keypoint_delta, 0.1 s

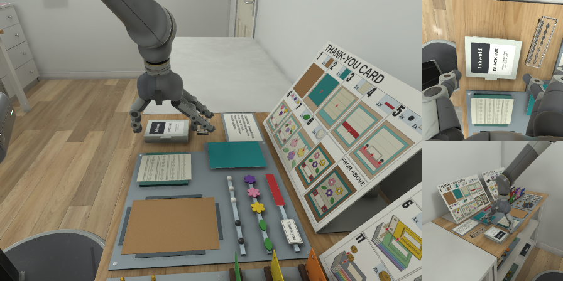R -120 386 621, 0 98 17, 100 -1 7, 136, tips 0 -81 176, 30 125 157, 0 78 178, -30 125 157. Base. Camera 436, 1 57 82, 100 -2 0

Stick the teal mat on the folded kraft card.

R505500498513501498489499497t500509500i500500500m500492500r500500500 B500500500
